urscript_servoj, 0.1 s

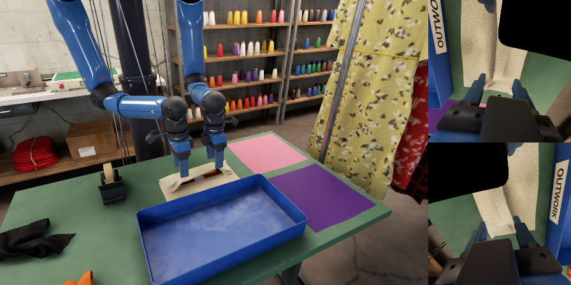R joints -36 10 89 0 -99 -54, 419 29 66, 0 1 -100, 100 0 0, 60. L joints -10 -2 102 0 -101 -81, 420 159 64, 0 0 -100, -100 0 0, 60. Torso joints 765. Base. Camera 1084 -148 548, -79 36 -49, 42 91 -1
servoj([-0.6236, 0.1691, 1.5539, 0.0046, -1.7202, -0.9451]) # right
rq_move(92) # right
servoj([-0.1684, -0.0317, 1.7877, -0.0031, -1.7551, -1.4073]) # left
rq_move(92) # left
set_torso([0.765])
set_base([0.000, 0.000, 0.0000])

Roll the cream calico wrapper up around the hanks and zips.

servoj([-0.6249, 0.1753, 1.5215, 0.0056, -1.6939, -0.9442]) # right
servoj([-0.1757, -0.0289, 1.7633, -0.0021, -1.7343, -1.3999]) # left
